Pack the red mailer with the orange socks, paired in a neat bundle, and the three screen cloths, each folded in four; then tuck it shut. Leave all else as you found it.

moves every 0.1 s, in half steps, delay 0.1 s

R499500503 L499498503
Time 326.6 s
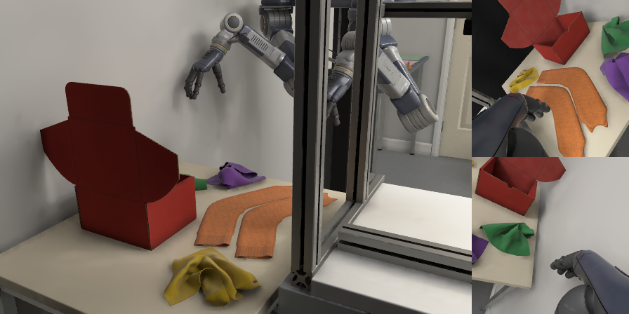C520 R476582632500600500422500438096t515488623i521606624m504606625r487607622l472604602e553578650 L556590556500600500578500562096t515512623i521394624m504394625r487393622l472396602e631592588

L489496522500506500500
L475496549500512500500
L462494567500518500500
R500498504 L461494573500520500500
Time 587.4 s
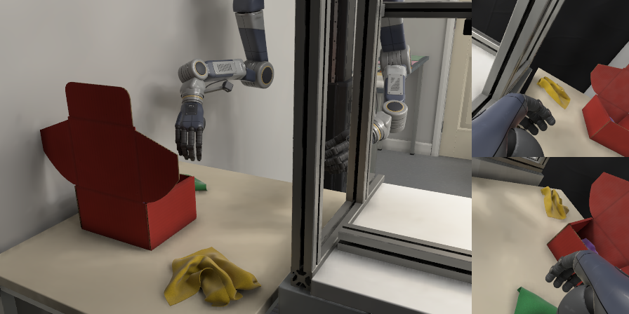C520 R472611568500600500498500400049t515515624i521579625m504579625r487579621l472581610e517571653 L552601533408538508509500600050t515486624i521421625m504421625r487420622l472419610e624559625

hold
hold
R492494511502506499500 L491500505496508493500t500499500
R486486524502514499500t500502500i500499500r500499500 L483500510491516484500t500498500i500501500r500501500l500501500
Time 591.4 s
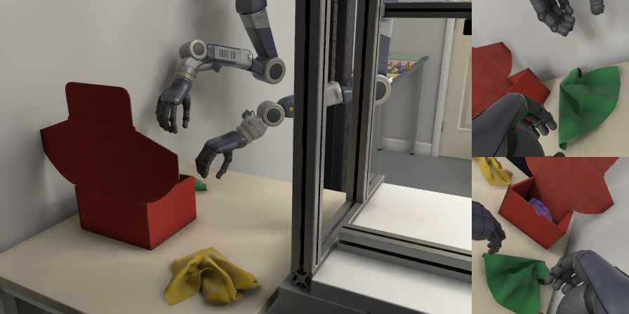C520 R456598591500600500450500413040t515520624i521575625m504574625r487575622l472577610e527568658 L479625562469595492591532526032t515477624i521430625m504429625r487429622l472427610e594572588

L486516508
L497504504
hold
hold
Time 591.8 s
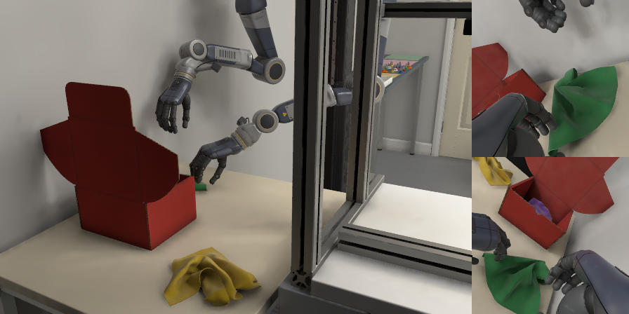C520 R456598591500600500450500413040t515520624i521575625m504574625r487575622l472577610e527568658 L475629564467594491590535526032t515477624i521430625m504429625r487429622l472427610e591571587

hold
hold
R503498501
L503500498
hold
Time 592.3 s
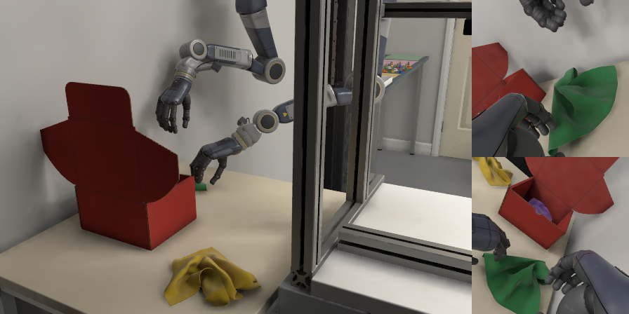C520 R456598591500600500450500413040t515520624i521575625m504574625r487575622l472577610e527568658 L475629564467594491590534526032t515477624i521430625m504429625r487429622l472427610e591571587

hold
hold
L500504500
L497510499
R503500501 L496514497
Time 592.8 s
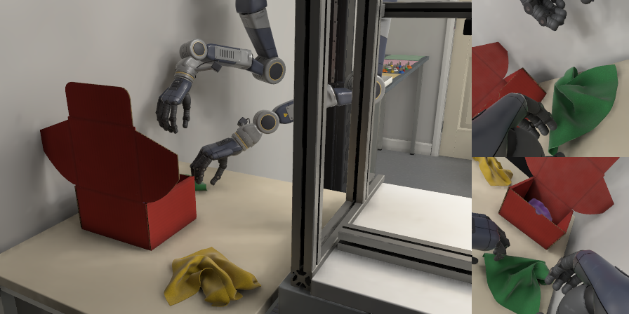C520 R456598591500600500450500413040t515520624i521575625m504574625r487575622l472577610e527568658 L475629563467594491590534526032t515477624i521430625m504429625r487429622l472427610e591571587

L496512497
L494506497
L491504496
L488504495
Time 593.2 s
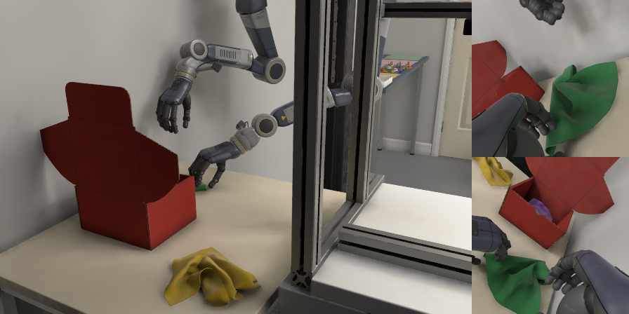C520 R456598591500600500450500413040t515520624i521575625m504574625r487575622l472577610e527568658 L474631563467594491590535526031t515476624i521430625m504429625r487429622l472427610e588571586

L488504495
L489504497t499502500
L489504497t499502501
L489504497
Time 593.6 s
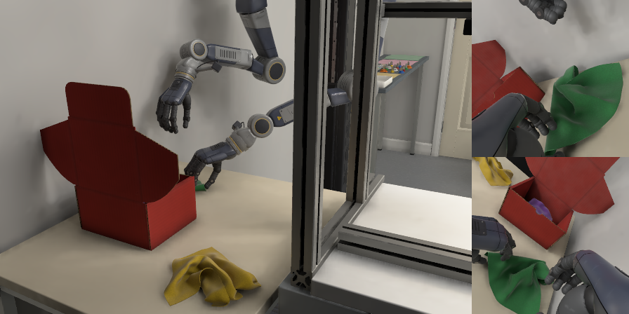C520 R456598591500600500450500413040t515520624i521575625m504574625r487575622l472577610e527568658 L471631562467594491590534526031t515476624i521430625m504429625r487429622l472427610e585570586

L489504497501500497500r500503500l500503500
L491508496504500486500t500501500m500501500r500501500l500501500
L494510497505500476500t501499500m500499500r500502500l500502500
L498512497507500471500t501495499i500502500m500501500r500504500l500505500
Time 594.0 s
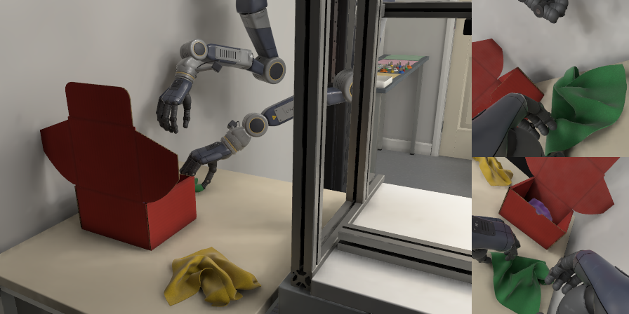C520 R456598591500600500450500413040t515520624i521575625m504574625r487575622l472577610e527568658 L468631561471595492592530526031t514476625i521430625m504430625r487430622l472428610e581569584

L500510500508500473500t501490498i500504499m500502499
L503510501506500478500
L503506501503500485500r500502500
L505502502502500492500i500502500m500501500
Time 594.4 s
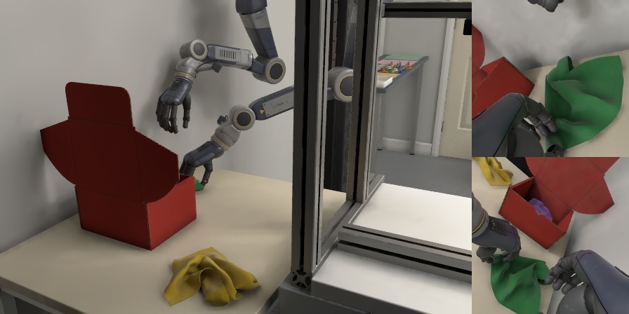C520 R456598591500600500450500413040t515520624i521575625m504574625r487575622l472577610e527568658 L468633561489599497596511527021t516468623i521434624m504431624r487434622l472433610e574567581

L508502502
L508500502t500499500m500501500r500501500l501501500
L510500501499500503500i500502500m500502500r500502500l501502500
R503498501 L510502501t500499500
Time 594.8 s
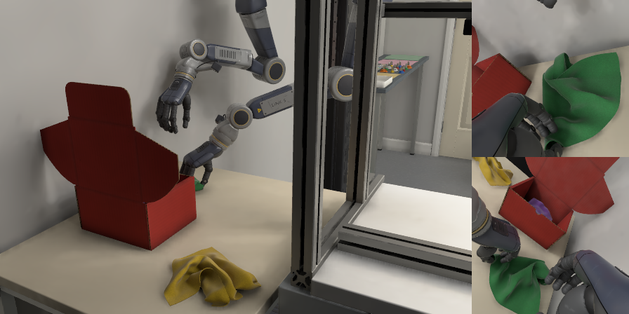C520 R456598591500600500450500413040t515520624i521575625m504574625r487575622l472577610e527568659 L469633561493600499596507527017t516466622i521435624m504432624r487436622l472433610e573566580

L508502502499500503500
L509500504499500503500t500499500m500501500r500501500l500501500
L511500503499500503500i500501500m500501500
L508500502499500503500r500501500l500501500
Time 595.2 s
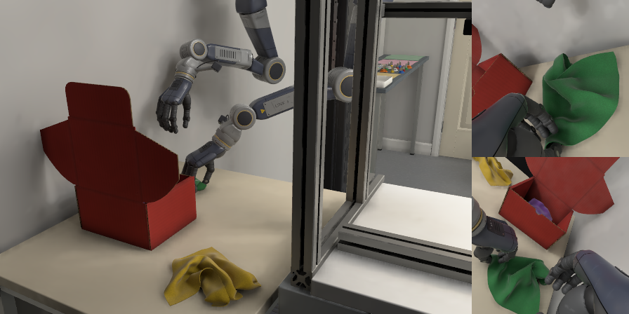C520 R456598591500600500450500413040t515520624i521575625m504574625r487575622l472577610e527568659 L470633562491600498596509527013t516464622i521436624m504434624r487437622l473435610e576567581

L505502502i500502500m500501500
Lt500500501r500501500l500501500
hold
Lm500501500r500501500l500501500
Lt500499500i500502500m500502500r500502500l500502500
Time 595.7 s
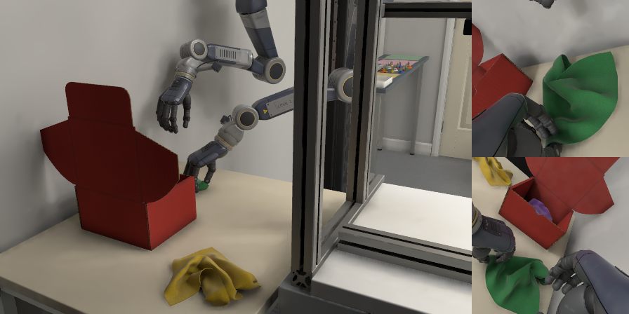C520 R456598591500600500450500413040t515520624i521575625m504574625r487575622l472577610e527568659 L471633562490599498596511527010t516462622i521438624m504436624r487439622l473437610e577568581

L503502501
Lm500502500
Lt500499500i500502500r500501500l500501500
hold
Lt499498500m500501500r500501500l500501500
Lr500501500l500501500
Li500501499m500501500r500501500l500501500
Lt500499499i500502499m500502500r500502500l500502500
Lt500499500
L503500501
hold
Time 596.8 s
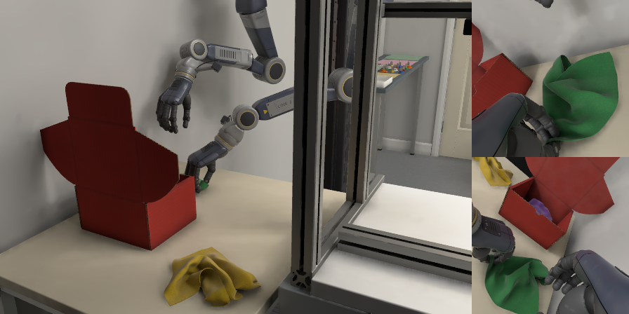C520 R456598591500600500450500413040t515520624i521575625m504574625r487575622l472577610e527568658 L471633562490599498596511527002t516459622i521442624m504440624r487443622l472442610e577568582

Lt500499500
L503498501
hold
Li500501500m500501500
Lr500501500
L501496502t500499500l500501500
hold
Lm500501500
Li500501500
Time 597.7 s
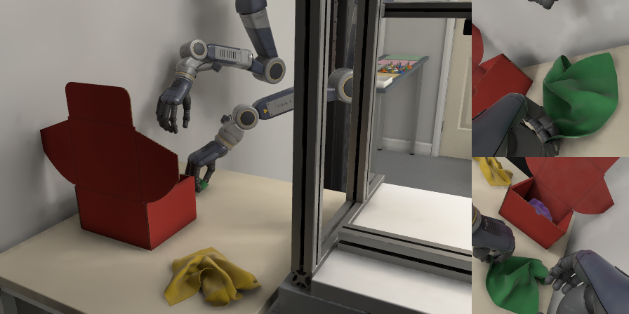C520 R456598591500600500450500413040t515520624i521575625m504574625r487575622l472577610e527568659 L471633562490599498596510527001t516458622i521443624m504441624r487444622l472443610e577568582

hold
L504494500500498500500t500499500r500501500l500501500
L508488498m500501500
L508484498500498500500i499502500
L508484498500498500500t500498499
L508484498498498501500m500501500r500501500l500501500
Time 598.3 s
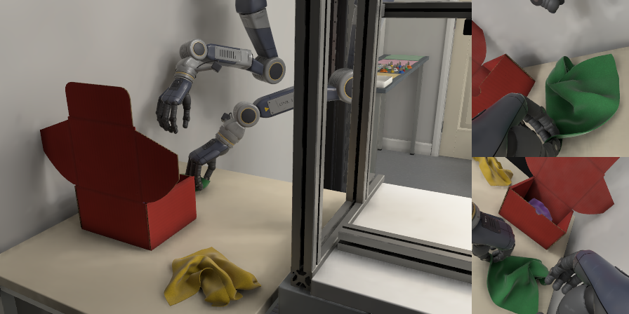C520 R456598591500600500450500413040t515520624i521575625m504574625r487575622l472577610e527568659 L472631561490599498595510528000t516458623i521443624m504442624r487445622l472443610e579568582

L508484498500496500500
L508484498
L510486497500498500500
L518488492500496500500
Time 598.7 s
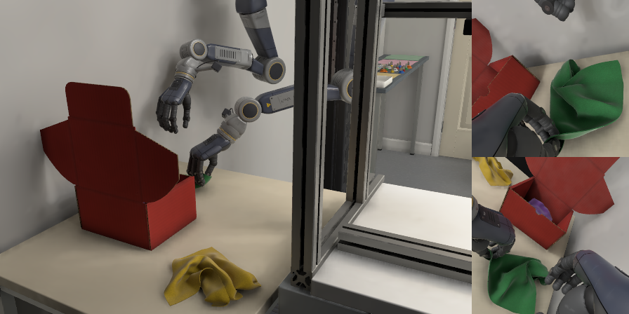C520 R456598591500600500450500413040t515520624i521575625m504574625r487575622l472577610e527568659 L474628561490599497595510531000t516458622i520443625m504443625r487446622l472444610e580569582

L529488486501492502500
L534488483504490503500
L534490483503492501500
L532490484503492501500
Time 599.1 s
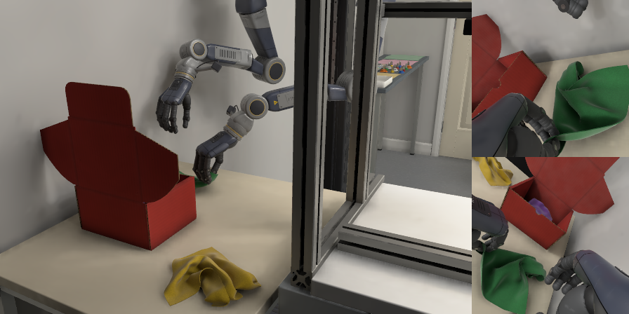C520 R456598591500600500450500413040t515520624i521575625m504574625r487575622l472577610e527568659 L479625558489599498593511536000t515457622i520443625m504443625r487446622l472444609e585570584

L532490484503490501500
L532490484503490501500
L532488484503492501500
L532488484504492503500
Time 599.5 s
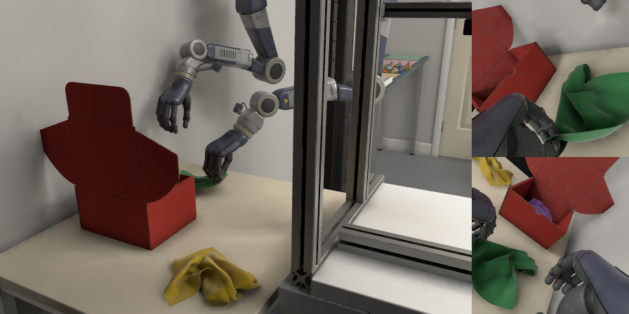C520 R456598591500600500450500413040t515520624i521575625m504574625r487575622l472577610e527568659 L485623554488599499590511542000t515457622i520443625m504443625r487446622l472444609e591571586

L534490483504492503500
L534490483503492501500
L532490484503492501500
L532490484503490501500
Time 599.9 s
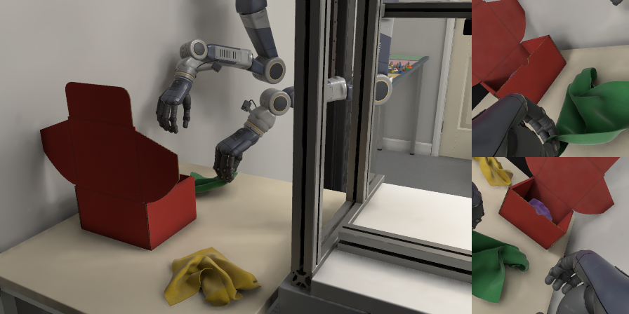C520 R456598591500600500450500413040t515520624i521575625m504574625r487575622l472577610e527568658 L492621551487599501587511548000t515457622i520443625m504443624r487446622l472444609e596572588

R504500500 L532490484503490501500
R513504495 L534492483503492501500
R524508489498498501500t500501500r500499500l500499500 L536494482501492502500
R529510486i500499500 L539496483501492502500
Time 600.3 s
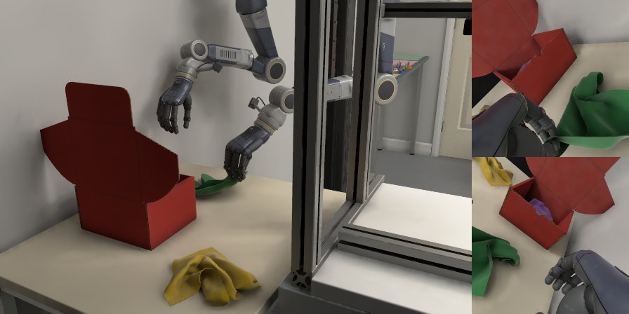C520 R457598591500600500450500413040t515520624i521575625m504574625r487575622l472577610e527568659 L499619547486599502584510554000t515457622i520443625m504443624r487446622l472444609e601572590

R531510485498498501500 L536496482501492502500
R531510485497496502500 L536496482504492503500
R531510485497496502500r500499500l500499500 L538498481504492503500
R529510486t500505500i500498500m500499500 L538498481501494502500
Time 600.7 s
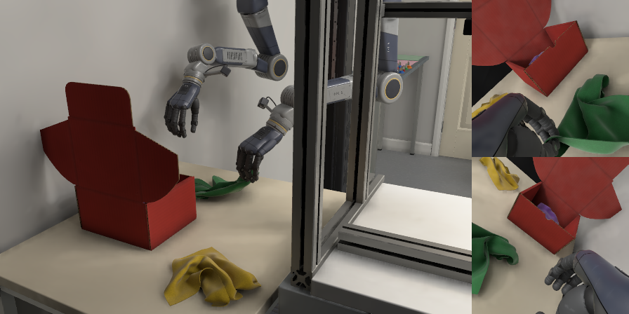C520 R463601587499600498452498412039t515520624i521574625m504574625r487574622l472577610e529566663 L507618543484599503580511559000t515457622i520443625m504443624r487446622l472444609e605572593

R529510486498498501500t499500500i500499500 L536496482501492502500
R529510486498496501500t500499500 L536496482503492501500
R529510486497496502500t500498500m500499500r500499500l500499500 L539496483503492501500
R529512486 L536496482501492502500
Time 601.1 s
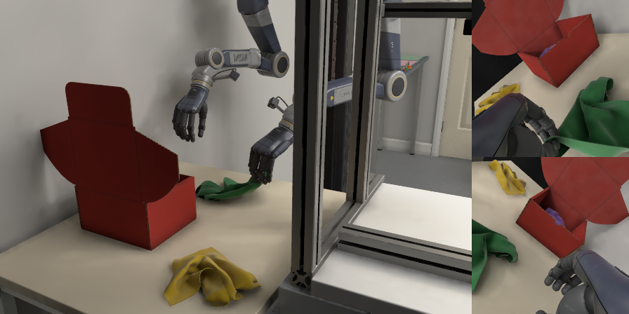C520 R469603584499600497454497411036t515521624i521573625m504573625r487574622l472576610e531565667 L515618539483598504576511564000t515457622i520443625m504443624r487446622l472444609e609571596

R529512486498498501500 L537496484501492502500
R531510485498496501500 L536496482501492502500
R531510485498496501500t500501500 L536498482503494501500
R529510486498498501500t500505499i500498500m500499500 L536496482504494503500
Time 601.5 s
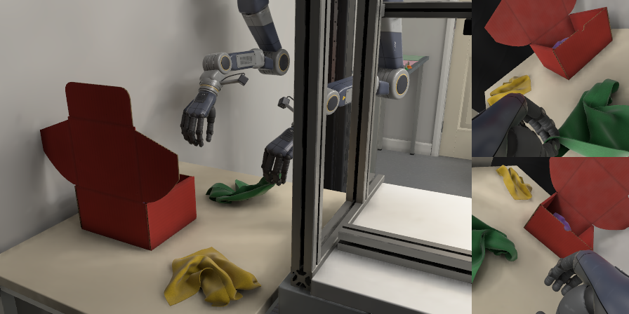C520 R475606580498600495456495410037t515521624i521573625m504573625r487573622l472575610e531563669 L523617535482598504572511568000t515457622i520443625m504443624r487446622l472444609e612570599

R524508486497498502500t500501500i500501500m500500501 L534496483502492503500
R517506493i500499500m500499500 L522498490
L508498498
Ri500499500
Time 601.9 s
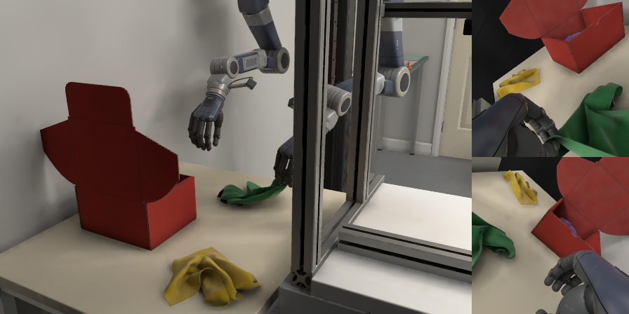C520 R480608577497600494457493410035t515523624i521572625m504572626r487573622l472575610e532563671 L529617531480598505569511572000t515457622i520443625m504443624r487446622l472444609e613570601

hold
hold
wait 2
L499500503
hold
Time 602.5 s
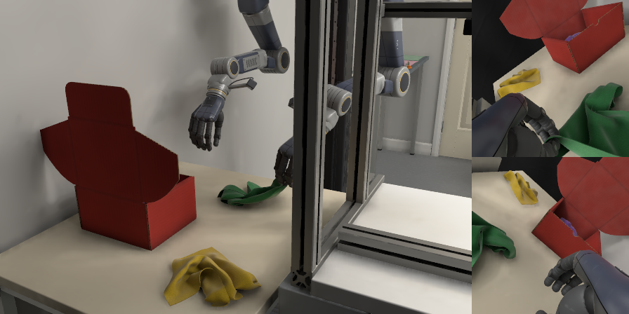C520 R480608577497600494457493410034t515522624i521572625m504572625r487573622l472575610e532563671 L529617531480598505569511572000t515457622i520443625m504443624r487446622l472444609e613570601

hold
hold
R517506497496494500500 L505492502500504500500
R533512493494486501500r500499500l500499500 L511486503500506500500
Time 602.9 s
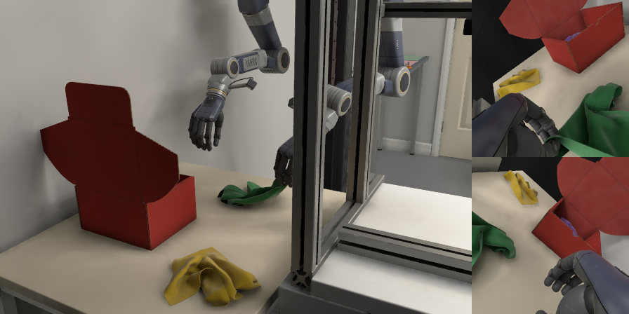C520 R481608577497600493458492410034t515522624i521572625m504572625r487573622l472575610e532563671 L529617531480598505569511571000t515457622i520443625m504443624r487446622l472444609e613570601

R540516494492484502500 L512484505501508502500
R539516492492486502500 L513484507503508501500
R539516492492486502500 L512484505503508501500
R537514493492484502500 L513486502501508502500
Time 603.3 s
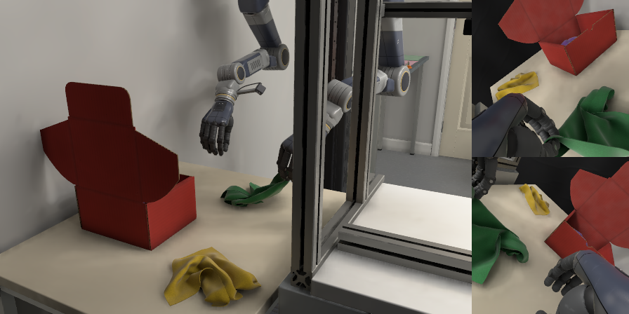C520 R489612575497599487468487406034t515522624i521572625m504572625r487572622l472574610e532561675 L531613532480598507573511567000t515457622i520443625m504443624r487446622l472444609e614570602

R537516493492484502500 L513486502500508500500
R537516493492486502500 L512484505500508500500
R537516493491486500500 L512484505501508502500
R539516492491484500500r500499500l501499500 L512484505501508502500
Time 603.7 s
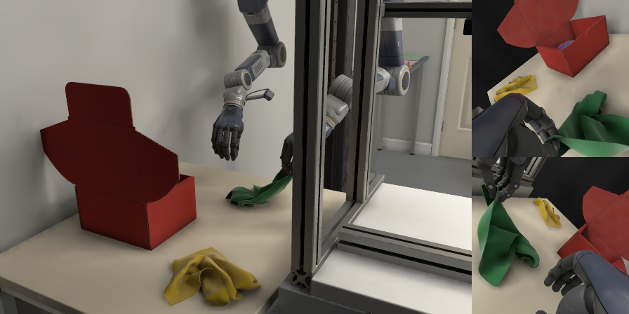C520 R497615573497598481480481404034t515522624i521572625m504572625r487572622l472574610e530559679 L534610533479598508577511563000t515457622i520443625m504443624r487446622l472444609e614569603

R537516493492484502500t500505500i500498500m500499500 L511484503502508499500
R537516493492486502500t501500500i500501500m501500500 L511486503502508499500
R537516493492486502500t500504500i500498500m500499500 L511484503501508502500
R536514491494486501500t500498500i500499500 L512486505501508502500
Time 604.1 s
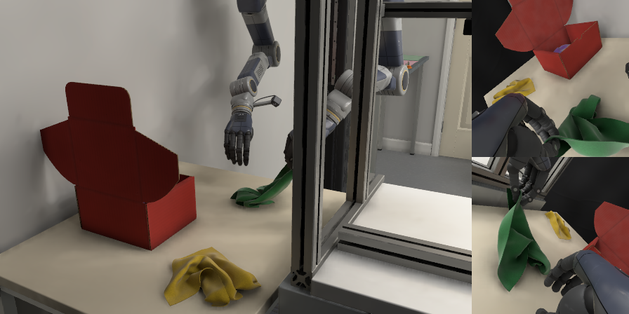C520 R505619571498597475491475404032t515524624i521571625m504571625r487571621l473573610e526559682 L536607533480597510581510558000t515457622i520443625m504443624r487446622l472444609e614569603

R522508494496490500500t500499500i500499500 L506490503
R509502500 L503496501
hold
hold
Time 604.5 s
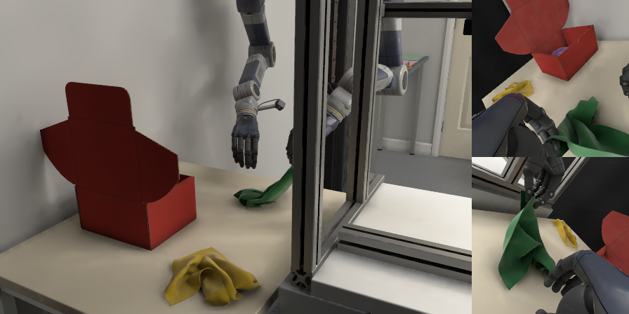C520 R509620570499596473497473404032t515523624i521570625m504570625r487571621l473573610e522559682 L537606533480597512582511556000t515457622i520443625m504443624r487446622l472444609e614569603

R510504490504504500500
R521512477509508500500t500499500i500501500m500501500r500501500l500501500
R524514470511510499500
R525512472512510498500t500499500i500502500
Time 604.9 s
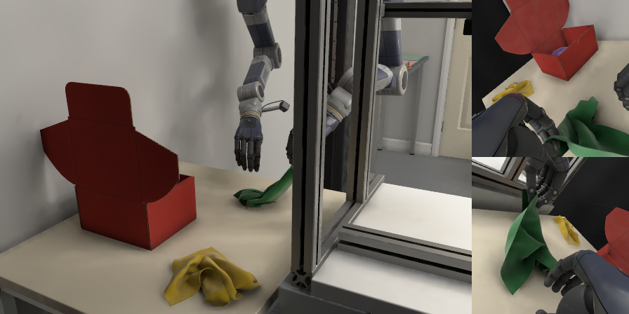C520 R512622566499597477493477403033t515523624i521570625m504571625r487571621l473574610e527560678 L537606533480597512582511556000t515457622i520443625m504443624r487446622l472444609e614569603

R524512473511510499500i500501500m500501500r500501500
R524512473511508499500t500499500i500501500m500501500r500501500l500501500
R524512473511508499500
R522514474511508499500
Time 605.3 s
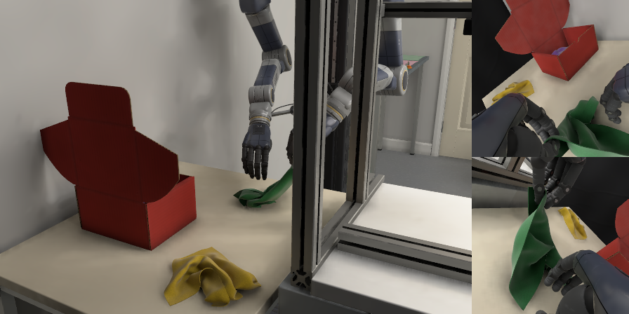C520 R517625560498599486486486402035t515522624i521572625m504572625r487572622l473574610e535562669 L537606533480597512582511556000t515457622i520443625m504443624r487446622l472444609e614569603

R520518479511506499500e512508464
R515520482509502500500e500508468
R512522484508500498500e489512472
R511524487508500498500
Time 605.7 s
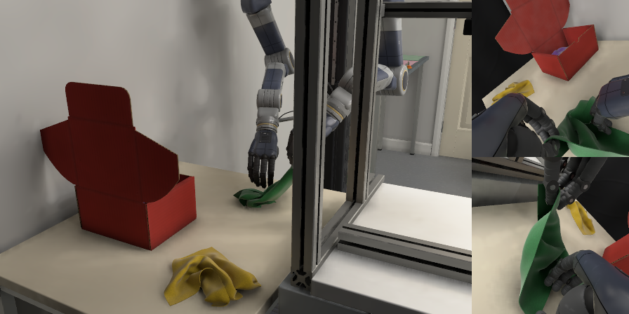C520 R521629556498600494482494402035t515522624i521572625m504572625r487573622l473575610e536564661 L538606533480597512582511556000t515457622i520443625m504443624r487446622l472444609e614569603

R508518493
R504510500502500499500
R501506502
R499506503
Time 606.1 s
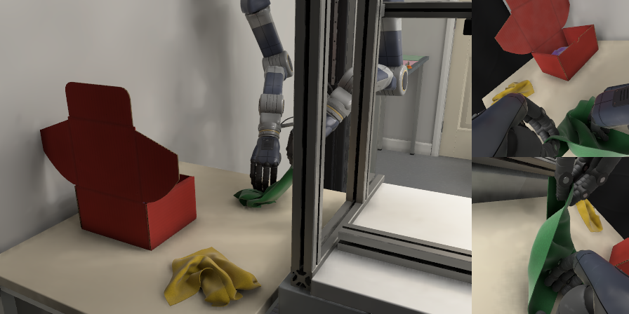C520 R522633554499600497482497402035t515522624i521572625m504572625r487573622l473575610e534566657 L537606533480597512582511556000t515457622i520443625m504443624r487446622l472444609e614570603

R499506503
Rr500497500l500497500
R500506504t500505500i500498500m500499500r500494500l500494500
R501506506t501509498i500496499m500498499
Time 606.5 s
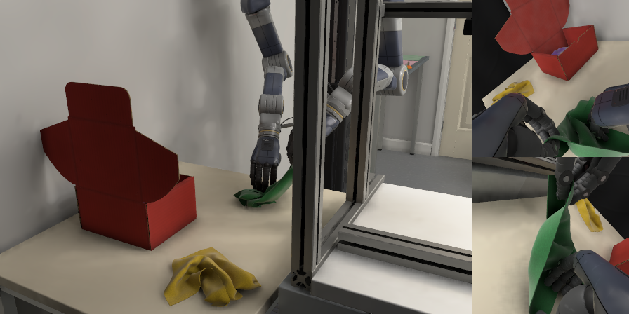C520 R522633554499600497482497402036t515522624i521572625m504572625r487571622l473573610e534566657 L538606533479597512582511556000t515457622i520443625m504443624r487446622l472444609e614569603

R500506509
Rt501507499i500497500m500498500r500498500l500498500
R501502506497500499500i500498500
R501502506m500498500
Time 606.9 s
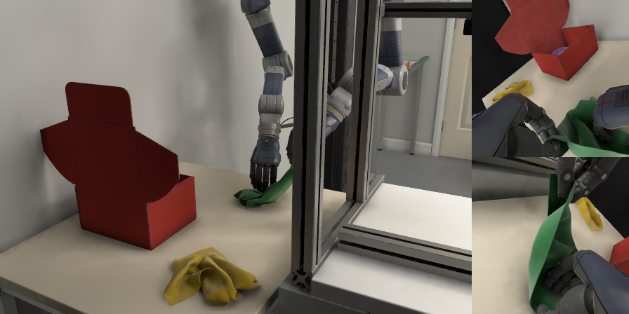C520 R522634555500600497482497402024t516530623i521568625m504570625r487566622l473568610e535566658 L537606533480597512582511556000t515457622i520443625m504443624r487446622l472444609e614570603

R502502508498500501500t500502500i500498500m500497500r500498500l500498500
R502502508t500502500i500498500
R502502508498500501500i500498500m500498500r500498500l500498500
R502502508t500501500i500497500m500498500r500498500l500498500
